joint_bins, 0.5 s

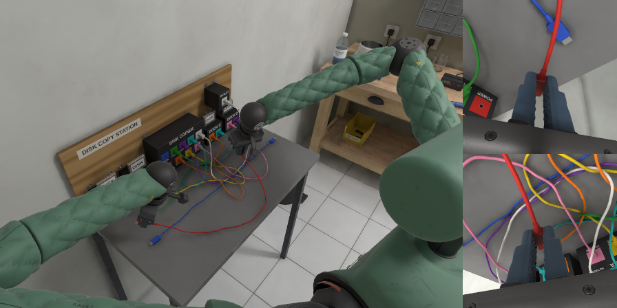R joints 112 33 -114 117 -100 70 -92, 729 -53 123, 33 -2 -94, 6 100 0, 10. L joints 115 62 -123 129 -106 85 -56, 628 347 79, 19 28 -94, -83 56 1, 10. Torso joints 588. Camera -11 442 875, 64 -40 -65, -50 -86 3

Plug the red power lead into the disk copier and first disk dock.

118 91 140 95 134 119 94 0 128 135 127 119 117 108 64 0 129
